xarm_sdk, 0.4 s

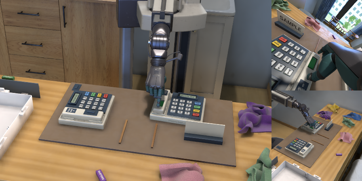R 656 -115 88, -2 12 -99, 93 -36 -6, 51, tips 15 0 124, 15 97 120, 6 36 86, -9 31 77, -18 32 69. Base. Camera 2026 -414 1025, -83 12 -54, 12 99 3
arm.set_servo_cartesian([655.7, -115.2, 87.5, -176.3, -6.1, 68.5])
arm.set_gripper_position(468)
arm.move_thumb(14.6, 0.5, 124.0)
arm.move_index(14.9, 97.2, 120.4)
arm.move_middle(5.9, 36.3, 86.0)
arm.move_ring(-8.8, 31.4, 77.1)
arm.move_little(-18.3, 32.0, 69.2)
base.move(0.0, 0.0, 0.0)

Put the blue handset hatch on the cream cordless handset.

arm.set_servo_cartesian([655.8, -116.0, 88.1, -176.4, -6.1, 68.3])
arm.set_gripper_position(590)
arm.move_thumb(15.3, -8.7, 121.7)
arm.move_index(15.5, 102.9, 118.9)
arm.move_middle(5.9, 36.5, 86.2)
arm.move_ring(-8.9, 31.5, 77.7)
arm.move_little(-17.9, 32.3, 69.7)
base.move(0.0, 0.2, 0.0)
